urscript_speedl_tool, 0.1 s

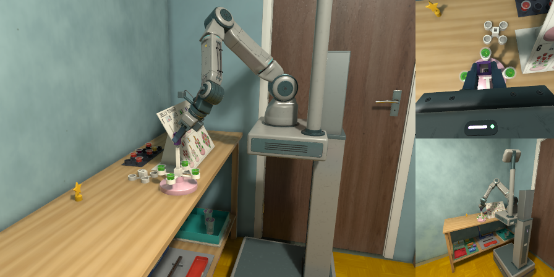R -118 322 1152, -59 79 18, 30 0 95, 22. Base. Camera 525, 0 27 96, 100 0 0

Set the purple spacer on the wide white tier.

speedl(in_tool([-0.034, -0.003, 0.045, 0.00, 0.00, 0.00]), a=5)
rq_move(255)
set_base([0.000, 0.000, 0.00])
